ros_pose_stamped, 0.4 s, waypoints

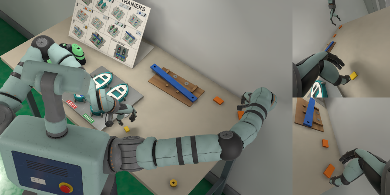R 512 -612 63, 0 0 -100, 98 20 0, 54, tips 12 6 104, 18 72 105, 3 73 105. L 327 -150 64, 0 0 -100, -67 74 0, 31, tips 13 -18 104, 18 -61 105, 3 -61 105. Base. Camera -444 -414 1195, 62 15 -77, 24 -97 1
right_pose: {position: {x: 0.5121, y: -0.6121, z: 0.0631}, orientation: {x: -0.631, y: -0.776, z: 0.000, w: 0.002}}
right_gripper: {position: 0.0537}
right_thumb: {thumb_x: 0.0124, thumb_y: 0.0060, thumb_z: 0.1044}
right_index: {index_x: 0.0179, index_y: 0.0721, index_z: 0.1053}
right_middle: {middle_x: 0.0034, middle_y: 0.0725, middle_z: 0.1052}
left_pose: {position: {x: 0.3271, y: -0.1504, z: 0.0641}, orientation: {x: 0.361, y: -0.933, z: -0.001, w: 0.000}}
left_gripper: {position: 0.0306}
left_thumb: {thumb_x: 0.0130, thumb_y: -0.0176, thumb_z: 0.1040}
left_index: {index_x: 0.0178, index_y: -0.0607, index_z: 0.1053}
left_middle: {middle_x: 0.0033, middle_y: -0.0608, middle_z: 0.1053}
base: {forward: 0.0000, left: 0.0000, turn_left: 0.000}

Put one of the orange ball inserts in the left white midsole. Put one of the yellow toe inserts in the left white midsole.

right_pose: {position: {x: 0.5153, y: -0.6074, z: 0.0135}, orientation: {x: -0.627, y: -0.779, z: 0.002, w: -0.001}}
right_gripper: {position: 0.0534}
right_thumb: {thumb_x: 0.0124, thumb_y: 0.0068, thumb_z: 0.1044}
right_index: {index_x: 0.0179, index_y: 0.0723, index_z: 0.1053}
right_middle: {middle_x: 0.0035, middle_y: 0.0721, middle_z: 0.1050}
left_pose: {position: {x: 0.3265, y: -0.1473, z: 0.0136}, orientation: {x: 0.365, y: -0.931, z: -0.002, w: 0.000}}
left_thumb: {thumb_x: 0.0131, thumb_y: -0.0175, thumb_z: 0.1040}
left_index: {index_x: 0.0174, index_y: -0.0611, index_z: 0.1051}
base: {forward: 0.0002, left: 0.0000, turn_left: 0.000}
